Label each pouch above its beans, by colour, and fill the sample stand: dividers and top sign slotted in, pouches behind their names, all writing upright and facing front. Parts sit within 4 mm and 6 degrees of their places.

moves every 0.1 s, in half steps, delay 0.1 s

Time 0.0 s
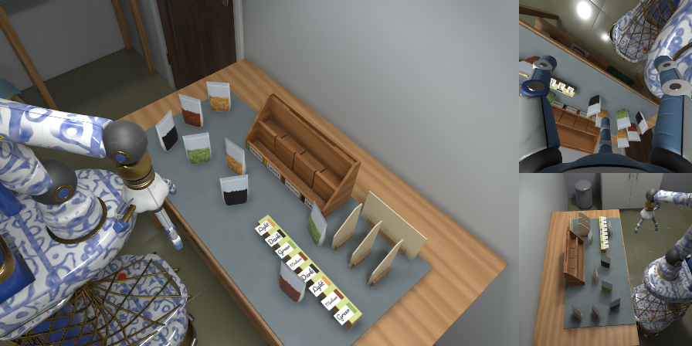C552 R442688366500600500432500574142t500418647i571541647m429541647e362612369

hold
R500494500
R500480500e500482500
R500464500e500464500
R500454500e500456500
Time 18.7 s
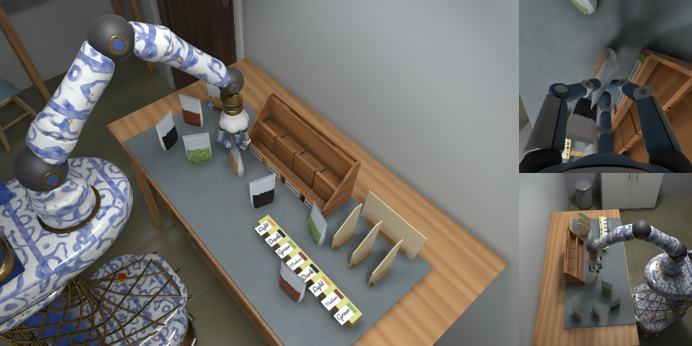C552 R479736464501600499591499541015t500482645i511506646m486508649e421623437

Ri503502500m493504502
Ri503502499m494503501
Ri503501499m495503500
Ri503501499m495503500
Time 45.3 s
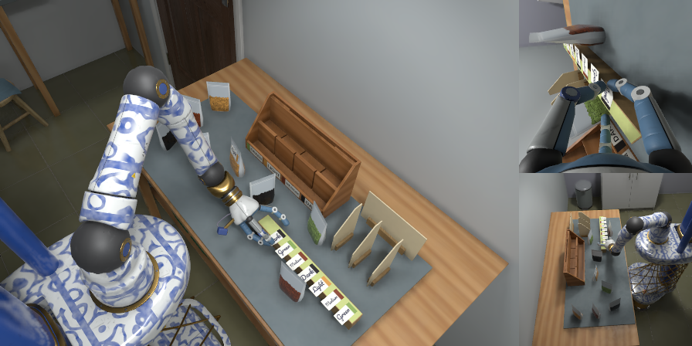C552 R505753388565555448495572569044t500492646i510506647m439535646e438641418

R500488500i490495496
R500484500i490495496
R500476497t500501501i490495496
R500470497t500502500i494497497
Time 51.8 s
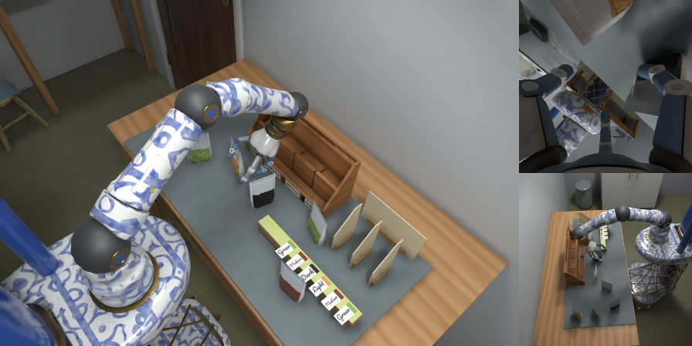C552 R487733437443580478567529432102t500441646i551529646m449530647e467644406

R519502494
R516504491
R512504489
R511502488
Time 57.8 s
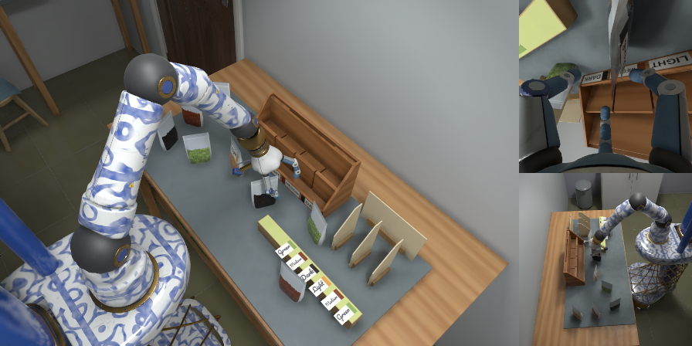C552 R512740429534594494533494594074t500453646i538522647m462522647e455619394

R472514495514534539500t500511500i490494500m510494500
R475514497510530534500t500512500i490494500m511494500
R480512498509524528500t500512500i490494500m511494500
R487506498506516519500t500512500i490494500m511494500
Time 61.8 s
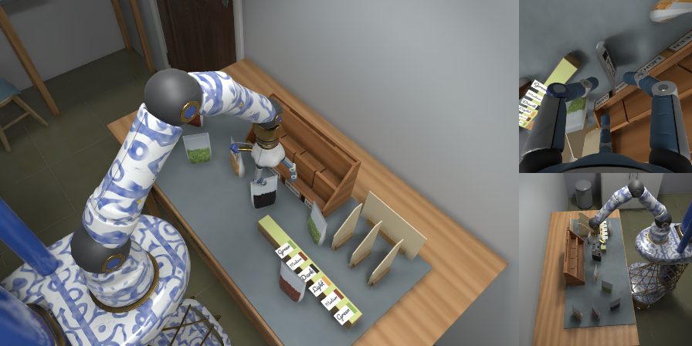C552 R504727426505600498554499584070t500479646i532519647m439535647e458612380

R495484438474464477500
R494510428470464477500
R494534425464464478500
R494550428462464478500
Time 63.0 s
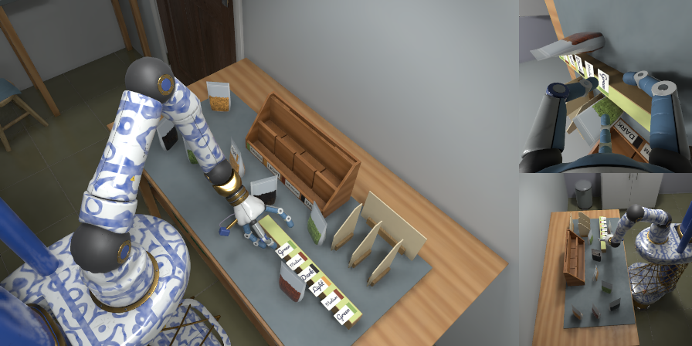C552 R508749383559565452498561579070t500479646i532519647m439535647e444632411

R517516483482492495500
R510506490
hold
R500500500
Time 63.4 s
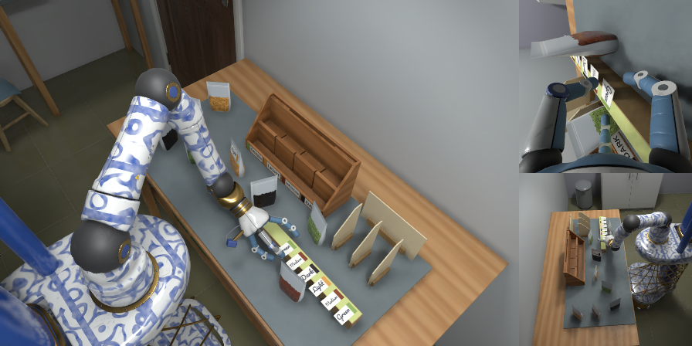C552 R512753379565554448495572569070t500479646i532519647m439535647e445642417

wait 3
Rt500509501i494496502
hold
Rt500510500i494496502
Rt500507499i494496502
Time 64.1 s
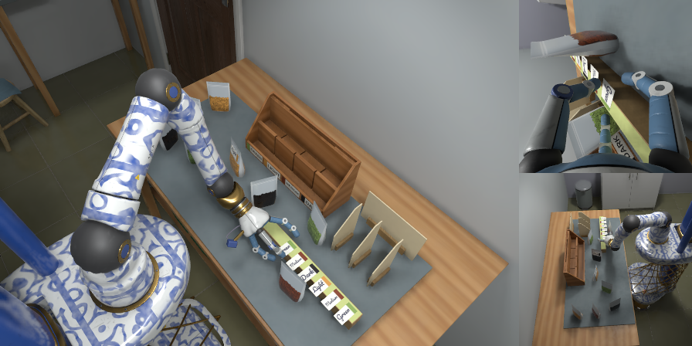C552 R512753379565555448495572569061t500487647i528516649m439535647e445642417

Ri494496501
Ri493496501
Ri491495499
Ri490494498
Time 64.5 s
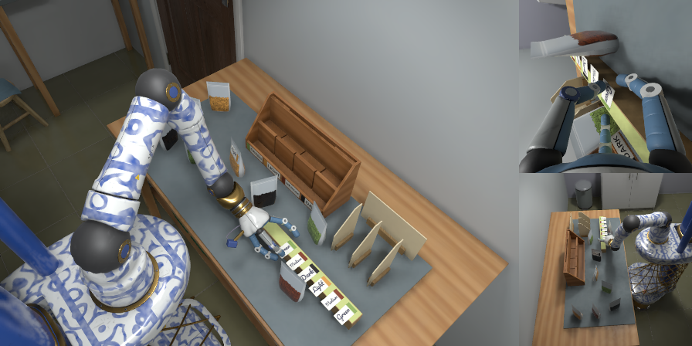C552 R512753379565555448495572569054t500492646i522513650m439535647e445642417

Ri489494497
Ri490494497
hold
hold
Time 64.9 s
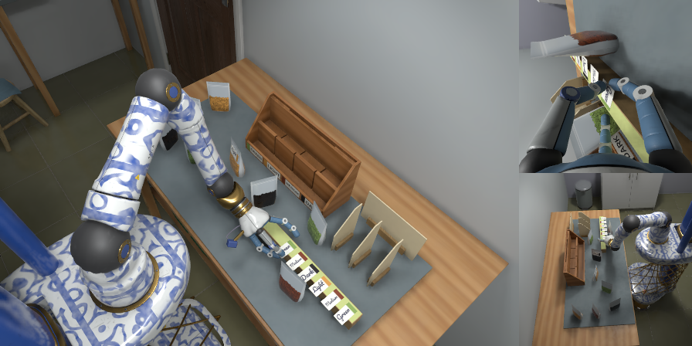C552 R512753379565555448495572569044t500492646i510506647m439535647e445642417

R500496500i495497498
R501494498i492496497
R501490498i490495496
R500484500i491496496
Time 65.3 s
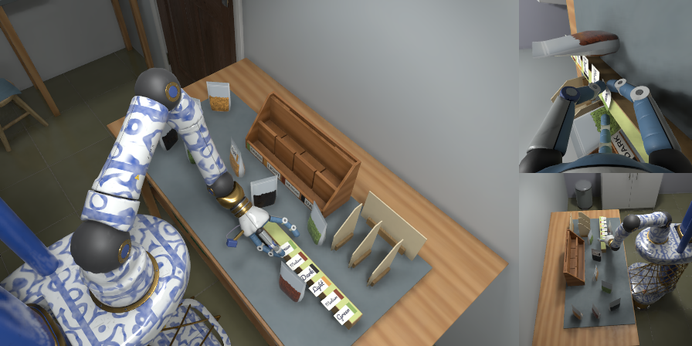C552 R512752379565555448495572569042t500492647i508504647m439535647e444641417

R500474500i492496497
R500470500t500501500i495497497
R500480500t500502500i498498498
Rt500504499i501498498
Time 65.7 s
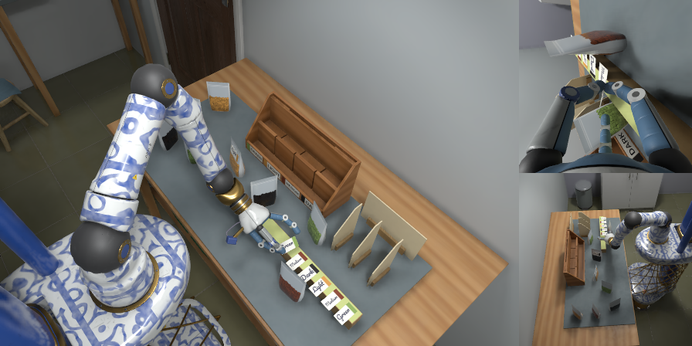C552 R512747379565555448495572569040t500491647i504503646m439535647e444637414

Rt500505498i505499499
hold
R500496500t500500499i502500501
R500476500t500499500i499500500
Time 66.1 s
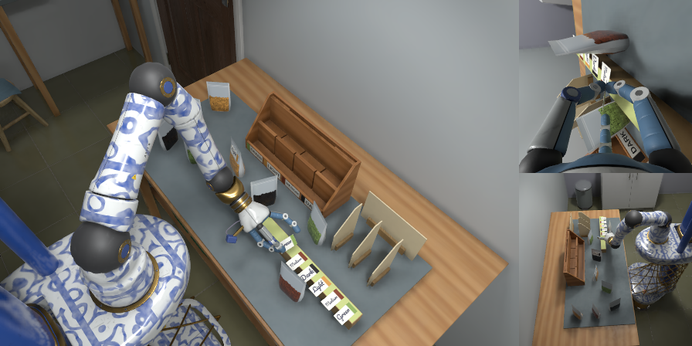C552 R512746379565555448495572569041t500493647i507505645m439535647e444636414

R497456500502502501500t500498501i498500500
R490454508510510502500t500498501i499500500m499501500
R480462518522522503500t500497500i500501500m498501500
R462468537532532503500t500497500i502501500m497502500
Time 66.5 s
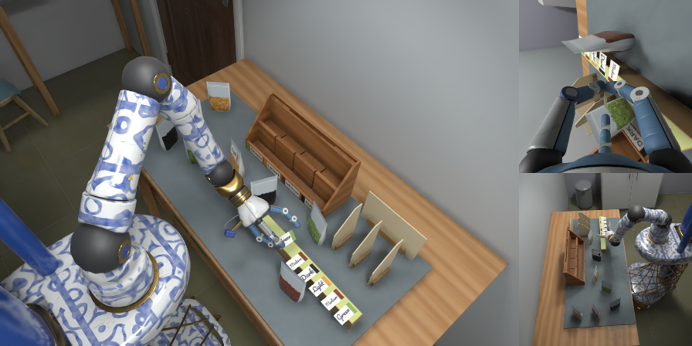C552 R511738380562558448498568573043t500491647i506505646m438536647e443624406

R444466559539540503500t500493500i507504500m495503500
R429470577539546503500t500483500i519510500m492505500
R422474587539548503500t500475499i530516499
R420476590535550502500t500472499i538521497m496502500
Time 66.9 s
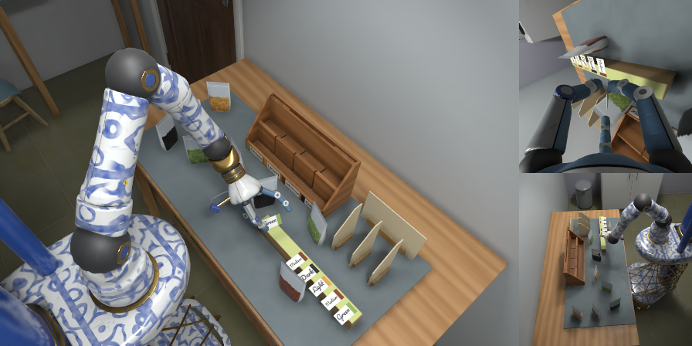C552 R499732391548572449518548586057t500483647i512508646m433539646e441616398

R421476592532552503500t500473499i541522493
R426476592529554503500t500476500i538521491
R430476590527554504500i529516492
R435476589524556504500i517510495
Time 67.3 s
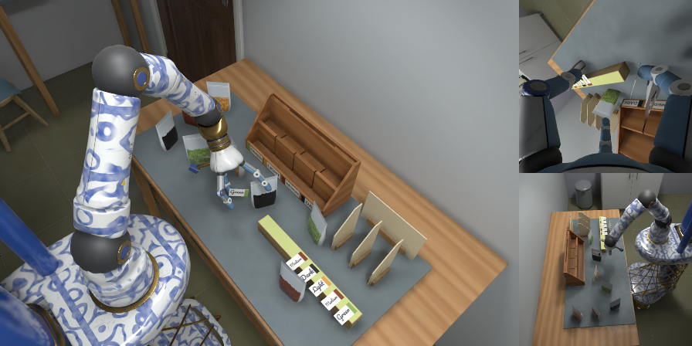C552 R480727414526586455554526580122t500446647i561535640m429541646e437612395

R438476589521558505500i506504500
R444478588518558505500i500500502
R445478586514560508500i495498504
R448478585511560508500i490495505
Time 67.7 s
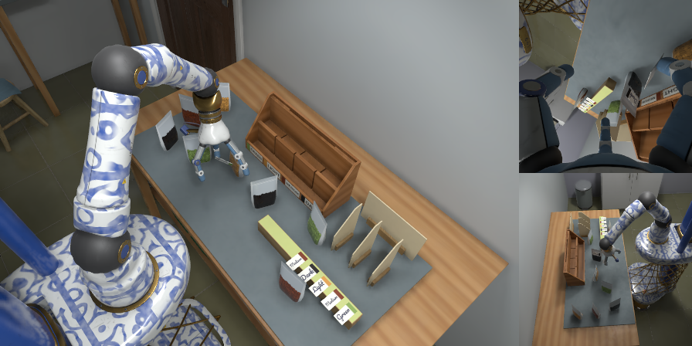C552 R466721433505592462583518553132t500441647i570540639m429541646e437615398

R450480589509560509500i488493505
R451482588504560508500i488493505
R453482584501560508500i489493504
R453484584499560512500i490494503
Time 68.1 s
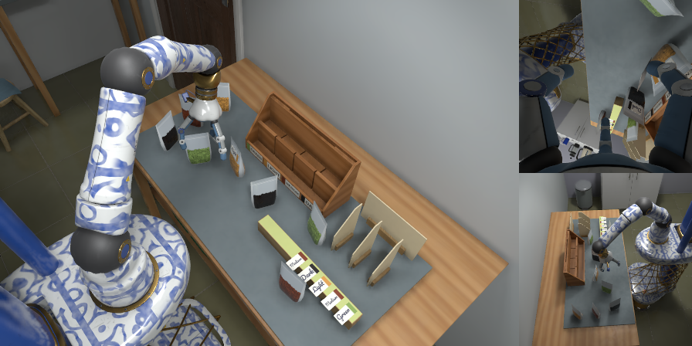C552 R456717449486594468596520518123t500441647i559534645m429541646e437620403

R453486584496560512500i492495502
R454490583492560514500i494497501
R456494577490558515500
R458504571487558515500
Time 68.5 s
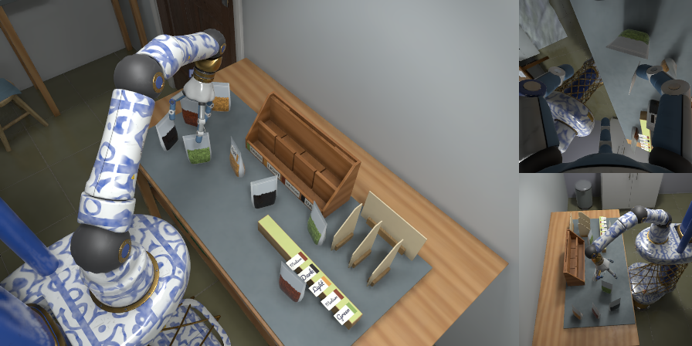C552 R444713470463590476591529470115t500441647i548528648m429541646e440633413

R458514563484556516500i500500499
R466524549484548516500i501501499
R474526533485538514500i502501499
R485522519489526509500i502501499m501500500
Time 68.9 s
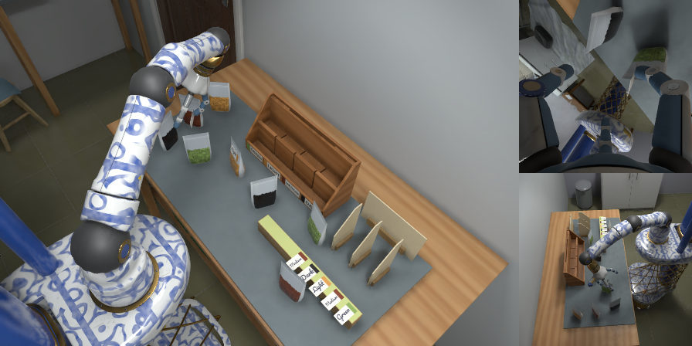C552 R435716482446583483569532436115t500441647i548528647m429541646e443645419

R491516509494516505500i502501499m502499500
R498506503498506503500i502501499m503498500
R500502500i502501500m504498500
Ri502501500m504498500
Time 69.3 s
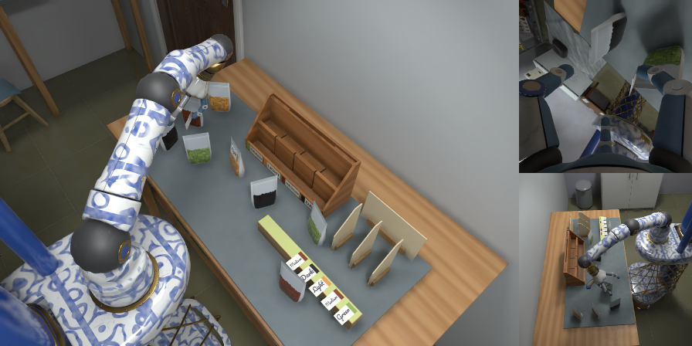C552 R434718484442580485562531428114t500441647i550529646m431540647e444647420

Rm504498500
Rm503498500
Rm503498500
Rm504498500
Rm504498500
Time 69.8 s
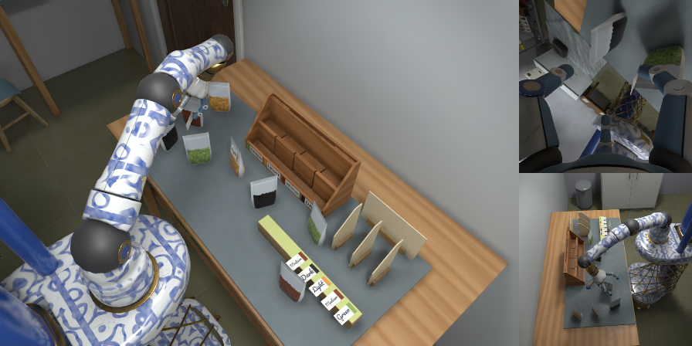C552 R434718484442580485562531428110t500441647i551530646m438536647e444647420

Ri500500501m504498500
Rm504498500
Rm504498500
Rm504497500
Rm504497500
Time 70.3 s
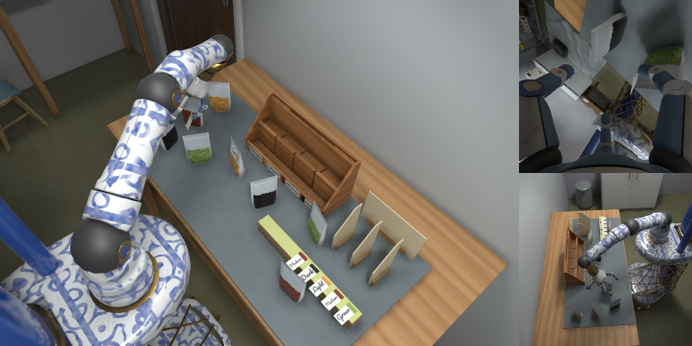C552 R434718484442580485562531428105t500441647i552530647m445532647e444647420

Rm504497500
Rm504498500
hold
R502502501500504503500m502499500
R504510501500510510500i499499499
R507524500501512516500
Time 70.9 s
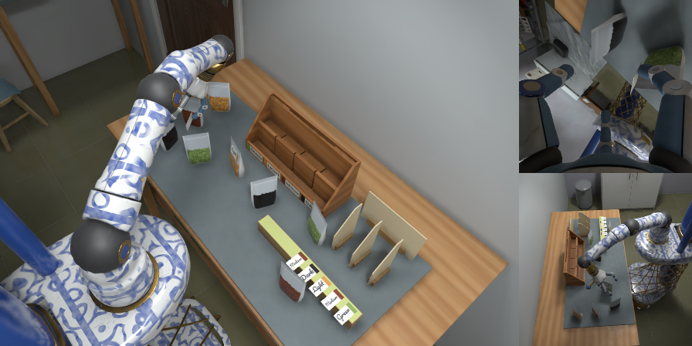C552 R434719484440579486559533426102t500441647i552530647m448530647e445648420

R506536502501512516500
R504546501500510510500
R501552498
R503542495
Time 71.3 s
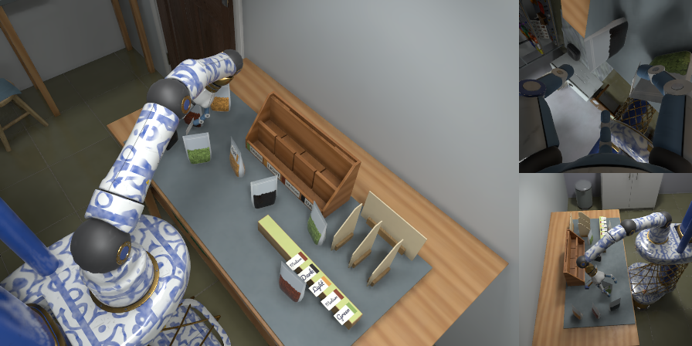C552 R435727485432573491550538422101t500441647i550529646m449530647e449653420

R505524489
R510510485500500500500i501501500
R515502486
R516502487
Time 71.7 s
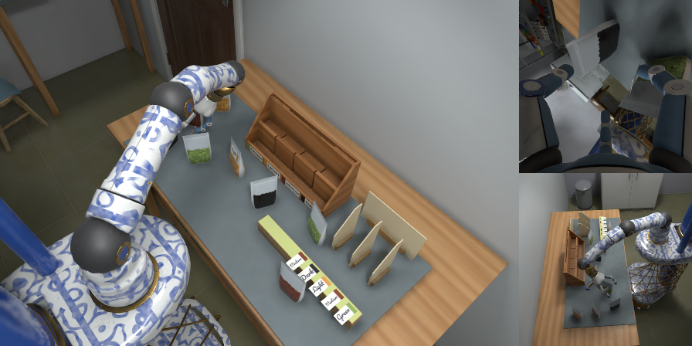C552 R436732483432573491550538422101t500441647i551529646m449530647e450653420

R515502489
R515502489i501500501
R512502486
R508502486
